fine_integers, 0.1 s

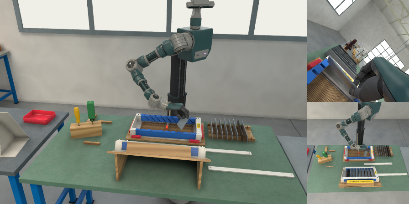R 278 -289 109, 48 29 -83, 50 69 53, 0, tips 17 31 126, 20 44 118, 5 41 112, -12 68 121, -28 70 109. Base. Camera 1318 -1349 926, -71 55 -43, 61 79 0
27784,-28886,10863,9109,25306,6449,0,1722,3052,12622,1976,4448,11771,518,4082,11221,-1212,6822,12137,-2776,6983,10907,0,0,0

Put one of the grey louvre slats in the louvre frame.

27925,-28762,10565,8254,25712,6672,0,1593,4522,12232,2015,4045,11583,616,3527,10745,-1233,6827,12173,-2768,6971,10905,13,12,-1
